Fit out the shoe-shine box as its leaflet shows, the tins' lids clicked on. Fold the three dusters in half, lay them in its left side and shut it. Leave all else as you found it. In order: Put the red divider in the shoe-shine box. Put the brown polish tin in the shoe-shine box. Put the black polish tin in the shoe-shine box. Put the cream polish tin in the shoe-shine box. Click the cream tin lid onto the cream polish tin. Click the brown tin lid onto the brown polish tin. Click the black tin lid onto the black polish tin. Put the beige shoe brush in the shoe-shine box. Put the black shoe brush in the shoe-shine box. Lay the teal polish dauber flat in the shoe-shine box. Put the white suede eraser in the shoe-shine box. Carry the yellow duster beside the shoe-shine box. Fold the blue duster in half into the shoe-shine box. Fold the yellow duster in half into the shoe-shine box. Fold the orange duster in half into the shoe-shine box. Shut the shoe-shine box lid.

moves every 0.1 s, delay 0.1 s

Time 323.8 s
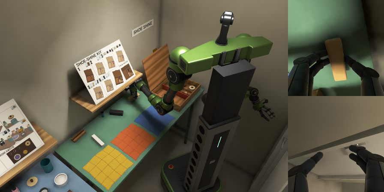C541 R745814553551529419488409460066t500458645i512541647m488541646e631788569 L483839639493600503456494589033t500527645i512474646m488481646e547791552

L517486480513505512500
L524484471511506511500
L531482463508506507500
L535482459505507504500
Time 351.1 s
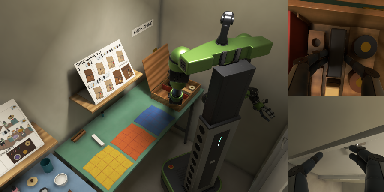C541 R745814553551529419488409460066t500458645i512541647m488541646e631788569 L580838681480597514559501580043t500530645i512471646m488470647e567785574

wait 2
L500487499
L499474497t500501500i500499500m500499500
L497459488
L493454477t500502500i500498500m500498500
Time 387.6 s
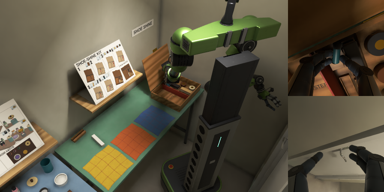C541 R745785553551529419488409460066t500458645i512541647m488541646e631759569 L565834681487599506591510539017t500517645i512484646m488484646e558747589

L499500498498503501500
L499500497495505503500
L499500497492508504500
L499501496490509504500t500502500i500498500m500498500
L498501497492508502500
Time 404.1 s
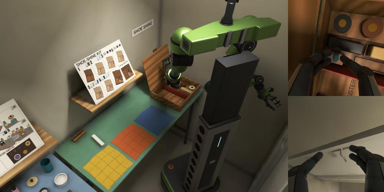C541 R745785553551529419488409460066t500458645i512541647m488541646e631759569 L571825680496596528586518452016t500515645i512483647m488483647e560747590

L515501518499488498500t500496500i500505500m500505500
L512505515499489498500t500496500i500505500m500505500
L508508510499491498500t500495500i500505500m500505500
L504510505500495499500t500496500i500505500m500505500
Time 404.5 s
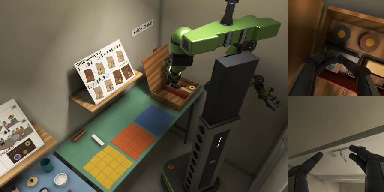C541 R745785553551529419488409460066t500458645i512541647m488541646e631759569 L576826686494596526591516462006t500511645i512488647m488489647e562741597

L501509501t500496500i500506500m500505500
L500506499i500503500m500503500
Lt500497499i500503499m500503499
Lt500494498i500505498m500505498
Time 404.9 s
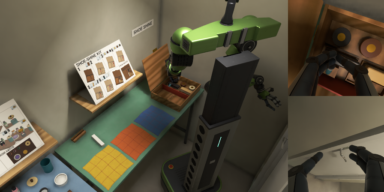C541 R745785553551529419488409460066t500458645i512541647m488541646e631759569 L577829688494596526592515465000t500507645i512494647m488493647e562739599

Lt500494498i500505498m500505498
Lt500495498
Lt500499500i500501500m500501500
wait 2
L500495498i500501499
L499491497t500502500i500499500m500499500
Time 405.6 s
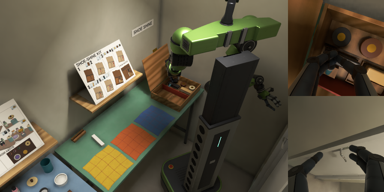C541 R745785553551529419488409460066t500458645i512541647m488541646e631759569 L577829687494596526592515465000t500505645i512495646m488495646e562739599

L498488495t500511500i500490500m500490500
L497487492499500502500t500505500i500496500m500496500
L494490487497501506500t500511500i500489500m500489500
L492494484495503510500t500504500i500496500m500496500
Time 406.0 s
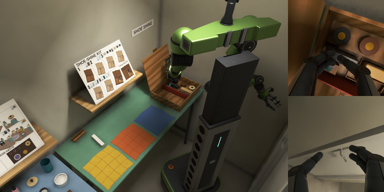C541 R745785553551529419488409460066t500458645i512541647m488541646e631759569 L576825685492596525592517465007t500513645i512489646m488489646e562743595

L490498482493504512500t500509500i500491500m500491500
L490501482492505513500t500504500i500496500m500496500
L490503484492504513500t500507500i500493500m500493500
L490506486493504511500
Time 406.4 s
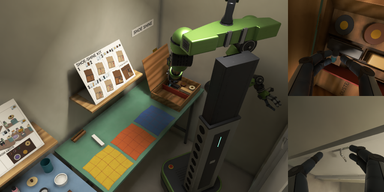C541 R745785553551529419488409460066t500458645i512541647m488541646e631759569 L572826680479596517587526458022t500520645i512481646m488481646e564743594

L491511491495502508500
L493515496t500501500i500499500m500499500
L494517500
L495516502t500501500
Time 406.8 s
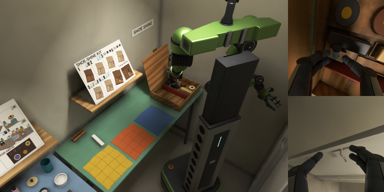C541 R745785553551529419488409460066t500458645i512541647m488541646e631759569 L570830678473595514584530455029t500524645i512478646m488478646e565740598

L495513501t500497499i500502499m500502499
L497509500t500498500i500501500m500501500
L498505499t500498500i500502500m500502500
Lt500496499i500504499m500504499
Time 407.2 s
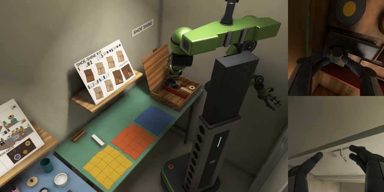C541 R745785553551529419488409460066t500458645i512541647m488541646e631759569 L568834678473595513584530455026t500522645i512479646m488479646e564736602

Lt500501500i500499500m500499500
Lt500501501i500499501m500499501
Li500498501m500498501
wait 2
L500500499t500499500i500501500m500501500
Lt500496499i500503499m500503499
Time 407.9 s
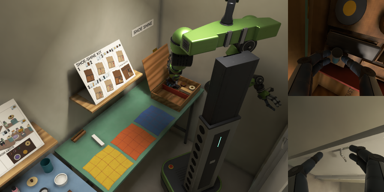C541 R745785553551529419488409460066t500458645i512541647m488541646e631759569 L568834678473595513584530455026t500522646i512479647m488479647e564736602

L500500500t500496500i500503500m500504500
Lt500495500i500505500m500505500
Lt500496500m500504500
Lt500495500i500505500m500505500
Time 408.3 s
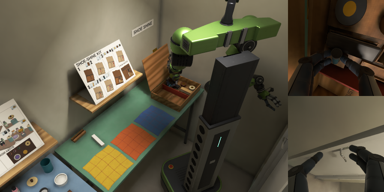C541 R745785553551529419488409460066t500458645i512541647m488541646e631759569 L569835679473595514584530455018t500518645i512483647m488483647e564735603

Lt500501500i500500499m500505500
Lt500498499i500502499m500501499
Lt500494497i500504498m500503498
Lt500494498i500504499m500502499
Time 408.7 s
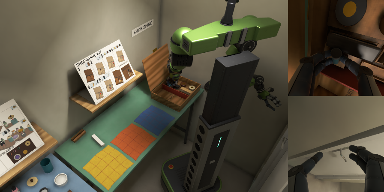C541 R745785553551529419488409460066t500458645i512541647m488541646e631759569 L568835679473595514584530455016t500517646i512483646m488485647e564735603

Lt500496499i500503500
hold
hold
Li500504499m500503499
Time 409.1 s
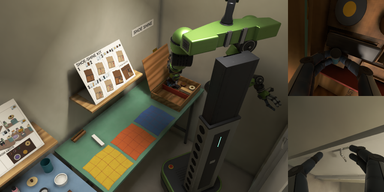C541 R745785553551529419488409460066t500458645i512541647m488541646e631759569 L569835679473595513584530455015t500516645i512483647m488485647e564735603

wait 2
L499499498502500498500
L499498497504501496500t500496499
L498498496507502493500
L498498496509504491500
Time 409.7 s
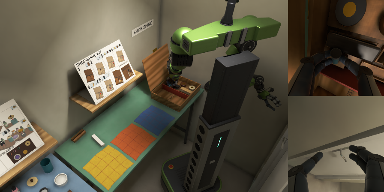C541 R745785553551529419488409460066t500458645i512541647m488541646e631759569 L569835679477596517585529456015t500516645i512484647m488485647e563740598

L497498496510505489500t500495498i500505498m500504498
L497497496511506487500
L496497495512507486500m500504499
L496498495512507486500
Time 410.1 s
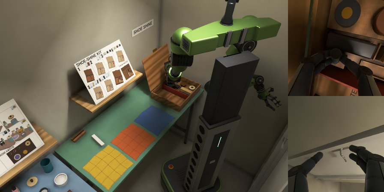C541 R745785553551529419488409460066t500458645i512541647m488541646e631759569 L568834678489595528586523454014t500516645i512484647m488485646e559748588

L496499495511508487500
L497499496509508488500
L498499497506506491500
hold
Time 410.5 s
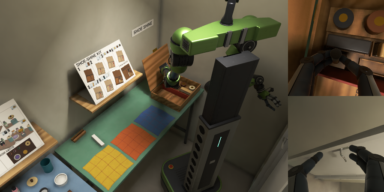C541 R745785553551529419488409460066t500458645i512541647m488541646e631759569 L567834677506591540584517448014t500516645i512484647m488485646e556752582

hold
hold
hold
L498499498503502497500
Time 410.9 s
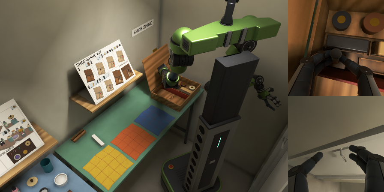C541 R745785553551529419488409460066t500458645i512541647m488541646e631759569 L567834677510591541584515447014t500516645i512484647m488485646e555752582

L497500497506504493500
L496500496508506490500
L497500496508506490500
L497500497508504491500
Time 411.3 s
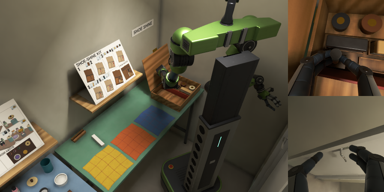C541 R745785553551529419488409460066t500458645i512541647m488541646e631759569 L567834676518587546582512444014t500516645i512484647m488485646e553753580

L498500497507502492500
hold
L499500498
hold
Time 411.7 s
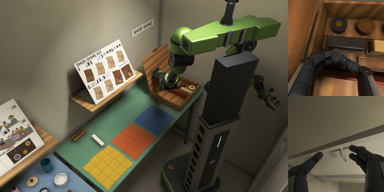C541 R745785553551529419488409460066t500458645i512541647m488541646e631759569 L566834676527581552582509443014t500516645i512484647m488485646e552753579

hold
hold
L500499499499500502500
L500499499497500504500t500496499
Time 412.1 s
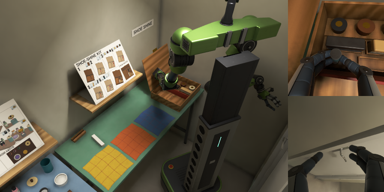C541 R745785553551529419488409460066t500458645i512541647m488541646e631759569 L566834676526582552582510443014t500516645i512484647m488485646e552753579

L500499498495500507500t500497499i500504499m500503499
L500499498493501509500
L499499498492501511500i500503499
L499499499491501512500
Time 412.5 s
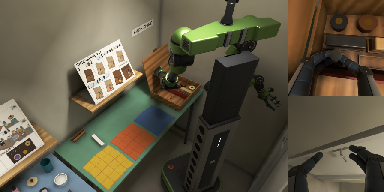C541 R745785553551529419488409460066t500458645i512541647m488541646e631759569 L566834675519587545580513441014t500516645i512484647m488486646e553753580

L499500499490501513500m500501500
L500499499490501513500
L500499499490501513500t500498500
L501499500491501513500
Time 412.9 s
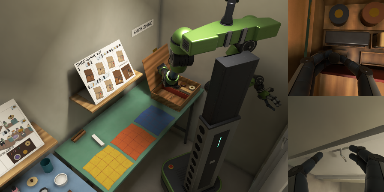C541 R745785553551529419488409460066t500458645i512541647m488541646e631759569 L565834675506594535577518439013t500516645i512484647m488486646e556750585

L501500500491501512500
L501500500492500511500
L500499499495500508500
L500499499
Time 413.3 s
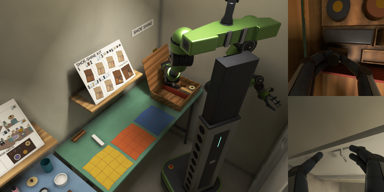C541 R745785553551529419488409460066t500458645i512541647m488541646e631759569 L565835675494597525574522437014t500516646i512484647m488486646e558745591

hold
L500499499500500500500
hold
hold
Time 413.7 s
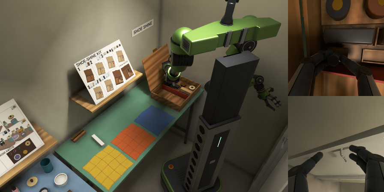C541 R745785553551529419488409460066t500458645i512541647m488541646e631759569 L565834675493597525574522436014t500516646i512484646m488486646e559745592

hold
L500500499
L500501499
Lt500499500i500501500
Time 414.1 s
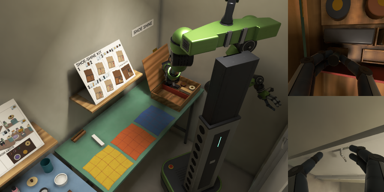C541 R745785553551529419488409460066t500458645i512541647m488541646e631759569 L565835675493597525574522436014t500516646i512484646m488486646e559745592

Lt500501500i500499500m500499500
Lt500502500i500498500m500497500
Lt500504500i500496500m500496500
Lt500505500i500495500m500495500
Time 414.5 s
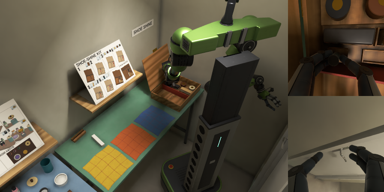C541 R745785553551529419488409460066t500458645i512541647m488541646e631759569 L565835675493597525574522436018t500518646i512483647m488484646e559745592

Lt500508500i500493500m500491500
Li500494500
hold
hold
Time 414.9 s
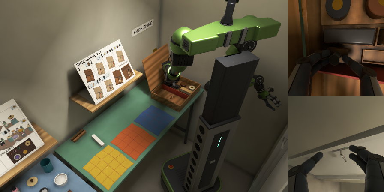C541 R745785553551529419488409460066t500458645i512541647m488541646e631759569 L565835675493597525574522436033t500526646i512475647m488476646e559745592

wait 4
L499496498t500502500i500498500m500498501
L499491498t500504500i500497500m500497501
L499486499m500497500
L500482499t500503500i500497500m500497500
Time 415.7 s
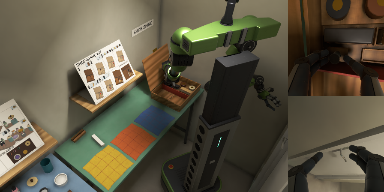C541 R745785553551529419488409460066t500458645i512541647m488541646e631759569 L565833675493597525574522436039t500529646i512473647m488473647e559746591

L500480499t500502500i500497500m500497500
L500479498t500503500i500496500m500496500
L501481495497498498500t500503500
L501483490494496497500t500503500i500497500m500496500
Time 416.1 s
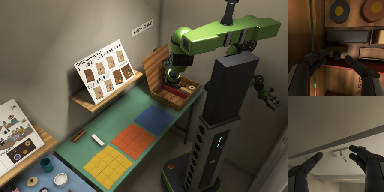C541 R745785553551529419488409460066t500458645i512541647m488541646e631759569 L565826675493597524574521437046t500532646i512469647m488469647e559748588

L500484483489493494500t500505500i500495500m500495500
L498484476486490493500t500504500i500497500m500497500
L495486471486488492500t500507500i500493500m500493500
L494489469488487493500
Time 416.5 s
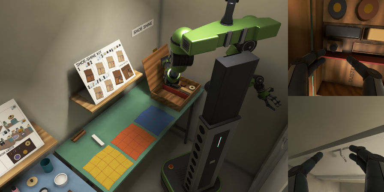C541 R745785553551529419488409460066t500458645i512541647m488541646e631759569 L565821668499599510582507443055t500537646i512465647m488465647e557749587

L495493477
L497496487496495498500
hold
hold
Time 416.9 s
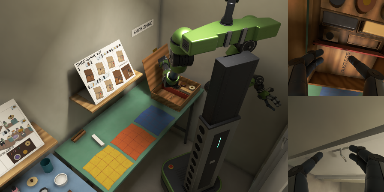C541 R745785553551529419488409460066t500458645i512541647m488541646e631759569 L564819662502600504586500449063t500540646i512461647m488461647e556751584

hold
hold
L494498484502493499500t500504500i500496500m500496500
L487497469504486498500
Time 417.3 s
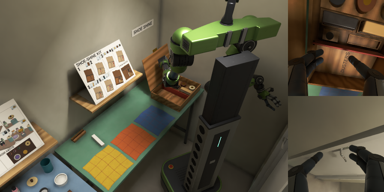C541 R745785553551529419488409460066t500458645i512541647m488541646e631759569 L564819662502600504587500450064t500541646i512460647m488460647e556751583

L480498455505480498500t500511500i500489500m500489500
L477497452505479498500t500504500i500496500m500496500
L475498453504479498500t500510500i500490500m500490500
L474499456503478499500t500504500i500495500m500496500
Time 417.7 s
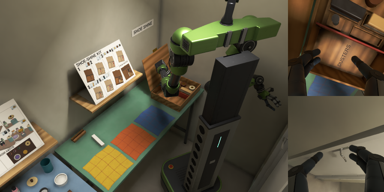C541 R745785552551529419488409460066t500458645i512541647m488541646e631759569 L557818647503599510596500472080t500549646i512452647m488452647e555761561

L473500458502478499500t500511500i500488500m500488500
L473501460501478500500t500505500i500495500m500495500
L472500460501478500500t500511499i500490499m500489499
L471500460501478500500t500505499i500495499m500495499
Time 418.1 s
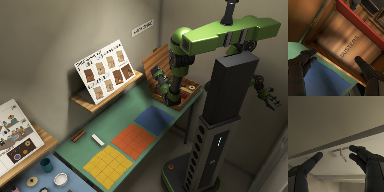C541 R745785553551529419488409460066t500458645i512541647m488541646e631759569 L548819633501599513600500498100t500559646i512442647m488442647e557764544

L470500460501478501500t500509500i500490500m500490500
L470501460500478501500t500504500i500496500m500496500
L470501461500478501500t500508500i500492500m500492500
L470501461500479500500t500504500i500496500m500496500
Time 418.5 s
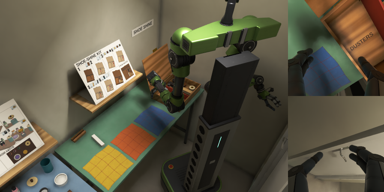C541 R745785553551529419488409460066t500458645i512541647m488541646e631759569 L537819620497599513597500524117t500568646i512433647m488433647e562765532

L469501462500479500500t500508500i500493500m500493500
L468501462500478500500t500505500
L468501462500478501500i500497500
L468501462499478500500
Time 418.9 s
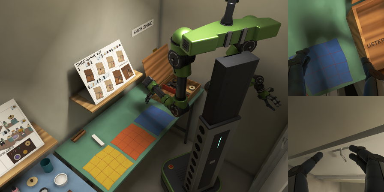C541 R745785553551529419488409460066t500458645i512541647m488541646e631759569 L526819607495599513588499548126t500575645i512426647m488426647e569764524

L468503462499478500500
L468504463499478500500
L467505463499478500500
L467505462499478500500
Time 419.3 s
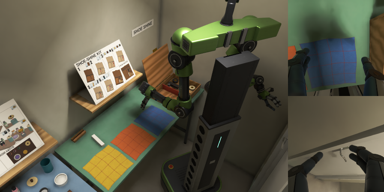C541 R745785553551529419488409460066t500458645i512541647m488541646e631759569 L516820594492599510573498568126t500575645i512426647m488426647e575763523

L466505462499478500500
L466505462499478500500
L466506462498479499500
L466506462498479499500
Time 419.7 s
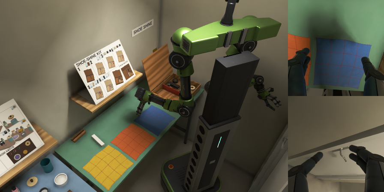C541 R745785553551529419488409460066t500458645i512541647m488541646e631759569 L504822581491599508553498585126t500575645i512426647m488426647e578763526

L466507463498478499500
L466507463499478500500
L465507463499478500500
L465507462499478500500
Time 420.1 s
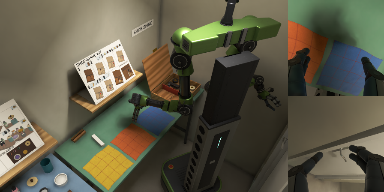C541 R745785553551529419488409460066t500458645i512541647m488541646e631759569 L493825568491600504530498596126t500575645i512426647m488426647e576763531

L464506462498478499500
L464506462498478499500
L463506463499478499500
L463506463499478500500
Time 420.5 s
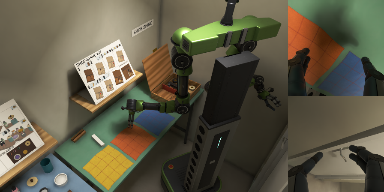C541 R745785553551529419488409460066t500458645i512541647m488541646e631759569 L480827555492600501504499600126t500575645i512426647m488426647e570764534

L463505464500478500500
L463505465499479499500
L462505465500479499500
L462505465500478499500
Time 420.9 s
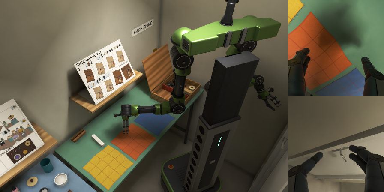C541 R745785553551529419488409460066t500458645i512541647m488541646e631759569 L468829543493600499479499598126t500575645i512426647m488426647e560765534

L461506466500478500500
L460506466499478500500
L458506466499478499500
L456506466500478499500
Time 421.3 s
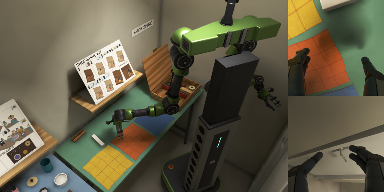C541 R745785553551529419488409460066t500458645i512541647m488541646e631759569 L454831531495600498454500589126t500575645i512426647m488426647e549764532

L452508467500479499500
L449509469500480499500
L448509477500483500500
L450508485500486500500
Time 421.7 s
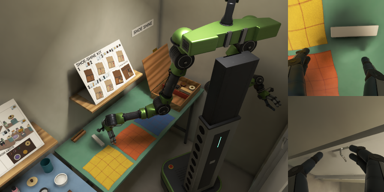C541 R745785552551529419488409460066t500458645i512541647m488541646e631759569 L437835520498600498434500575126t500575645i512426647m488426647e532760528

L458507494500491500500
L468505499500494500500
L482502502
L492500502
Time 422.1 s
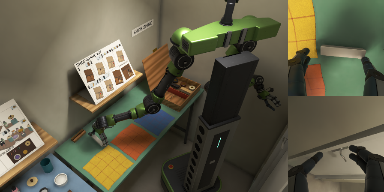C541 R745785552551529419488409460066t500458645i512541647m488541646e631759569 L425837519499600498428501569126t500575645i512426647m488426647e519755525

hold
hold
hold
hold
